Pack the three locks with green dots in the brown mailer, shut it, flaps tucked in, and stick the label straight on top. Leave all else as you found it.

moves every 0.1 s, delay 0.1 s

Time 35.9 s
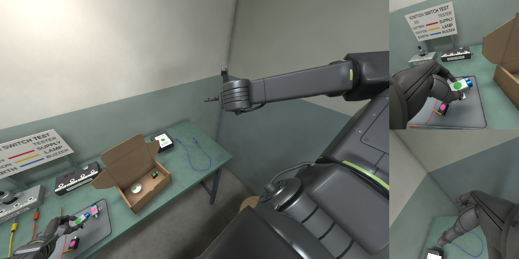C539 R520560370444547568583529549081t513490603i518589604m503590605r489590602l476588586e592516304 L395640292524588541582504443009t514476605i514446605m505462553r491464547l482465543e415619187

L545493544501518500500
L546494544501518500500
L546495544501518501500
L546496544500518501500
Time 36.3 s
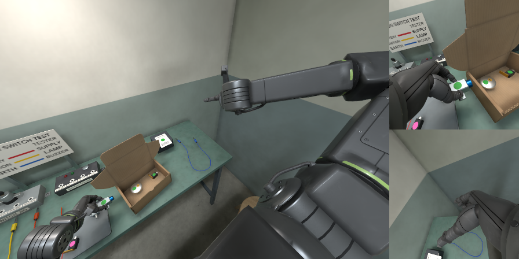C539 R520560370444547568583529549081t513490603i518589604m503590605r489590602l476588586e592516304 L411638308532588535568505427009t514476605i514446605m505462553r491464547l482465543e415621202

L546497544500518500500
L545499544499518500500
L545501543499518500500
L545503543499519500500
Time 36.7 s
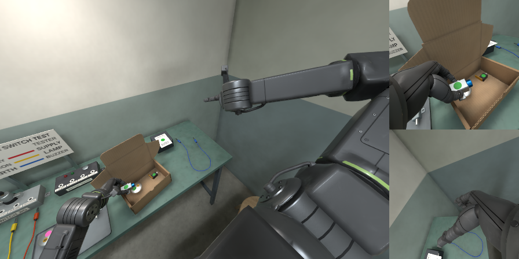C539 R520560370444547568583529549081t513490603i518589604m503590605r489590602l476588586e592516303 L427638323538589526550504414009t514476605i514446605m505462553r491464547l482465543e417620218

L545506543498520499500e503483550
L543508543498520499500e500477551
L536509537498517500500e502478546
L527509528498513500500
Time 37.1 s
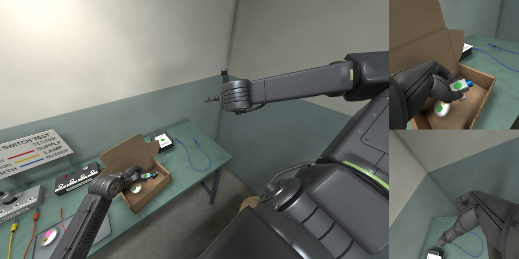C539 R520560370444547568583529549081t513490603i518589604m503590605r489590602l476588586e592516303 L442641337543589514529501404009t514476605i514446605m505462553r491464547l482465543e419614235

L516506516499508500500
hold
L502500501
hold
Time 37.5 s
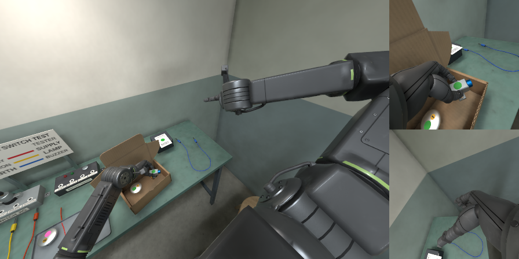C539 R520560370444547568583529549081t513490603i518589604m503590605r489590602l476588586e592516303 L446643341544589510522500402009t514476605i514446605m505462553r491464547l482465543e420612240

L500499499
L500501499
L500511499
L500523499
